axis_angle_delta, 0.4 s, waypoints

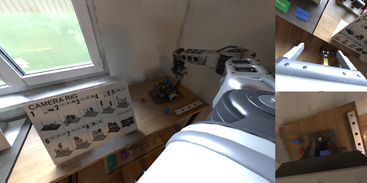R 358 -689 141, -12 -32 -94, -94 35 0, 44. L 392 281 338, 15 0 -99, 0 -100 0, 110. Base. Head -40 41. Camera 104 -54 538, 58 -48 -66, -64 -76 0

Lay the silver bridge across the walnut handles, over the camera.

right position: -1.7 4.0 3.6; rotation: 0.94 -0.23 0.25 2.8
